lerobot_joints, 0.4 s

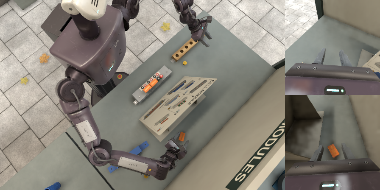R joints 55 36 -62 57 -57 22 -155, 619 -132 887, 20 77 -61, 97 -25 0, 57. L joints 27 108 -51 128 -18 -25 -67, 491 418 1033, 76 9 -64, 12 -99 0, 44. Torso joints 776. Base. Camera 426 -262 1976, -12 22 -97, 88 48 0
{"right_j1.pos": 54.6, "right_j2.pos": 36.5, "right_j3.pos": -61.6, "right_j4.pos": 57.3, "right_j5.pos": -56.7, "right_j6.pos": 22.4, "right_j7.pos": -155.2, "right_grip.pos": 52, "left_j1.pos": 27.4, "left_j2.pos": 108.1, "left_j3.pos": -50.9, "left_j4.pos": 127.8, "left_j5.pos": -17.5, "left_j6.pos": -24.8, "left_j7.pos": -67.5, "left_grip.pos": 40, "t1.pos": 776.0, "forward.pos": 0.0, "left.pos": 0.0, "turn_left.pos": 0.0}

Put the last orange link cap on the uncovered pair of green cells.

{"right_j1.pos": 53.9, "right_j2.pos": 31.9, "right_j3.pos": -64.5, "right_j4.pos": 50.2, "right_j5.pos": -53.3, "right_j6.pos": 24.3, "right_j7.pos": -158.3, "right_grip.pos": 52, "left_j1.pos": 27.4, "left_j2.pos": 108.1, "left_j3.pos": -50.9, "left_j4.pos": 127.8, "left_j5.pos": -17.6, "left_j6.pos": -24.8, "left_j7.pos": -67.5, "left_grip.pos": 40, "t1.pos": 776.0, "forward.pos": 0.0, "left.pos": 0.0, "turn_left.pos": 0.0}
